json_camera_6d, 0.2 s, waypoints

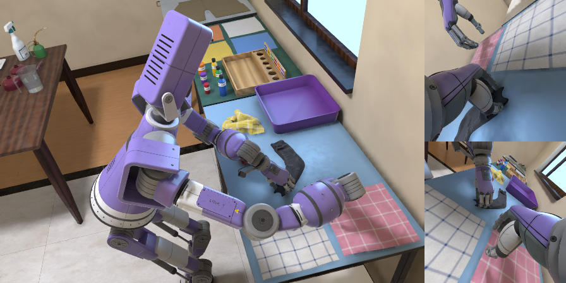R 389 213 1234, 13 74 66, -20 -63 75, 48, tips 15 15 124, 21 78 126, 4 79 125, -12 79 122. L 271 187 1406, 29 58 76, -84 -24 50, 34, tips 15 -23 124, 21 -71 125, 4 -72 125, -13 -69 121. Base. Camera 1876, -13 -74 -66
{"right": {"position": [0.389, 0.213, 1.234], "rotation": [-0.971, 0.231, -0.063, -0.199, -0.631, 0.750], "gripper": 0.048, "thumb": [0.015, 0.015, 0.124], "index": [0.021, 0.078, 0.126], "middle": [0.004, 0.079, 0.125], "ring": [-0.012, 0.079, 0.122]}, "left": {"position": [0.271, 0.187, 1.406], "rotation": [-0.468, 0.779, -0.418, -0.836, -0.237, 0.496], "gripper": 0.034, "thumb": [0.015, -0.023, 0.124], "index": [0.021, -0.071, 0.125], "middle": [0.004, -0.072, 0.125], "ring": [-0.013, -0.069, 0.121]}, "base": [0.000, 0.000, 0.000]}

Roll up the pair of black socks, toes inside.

{"right": {"position": [0.389, 0.213, 1.234], "rotation": [-0.971, 0.231, -0.063, -0.199, -0.631, 0.750], "gripper": 0.048, "thumb": [0.015, 0.015, 0.124], "index": [0.021, 0.078, 0.126], "middle": [0.004, 0.079, 0.125], "ring": [-0.012, 0.079, 0.122]}, "left": {"position": [0.271, 0.189, 1.407], "rotation": [-0.466, 0.780, -0.417, -0.834, -0.231, 0.502], "gripper": 0.019, "thumb": [0.016, -0.034, 0.122], "index": [0.021, -0.066, 0.124], "middle": [0.004, -0.070, 0.124], "ring": [-0.013, -0.067, 0.122]}, "base": [0.000, 0.000, 0.000]}
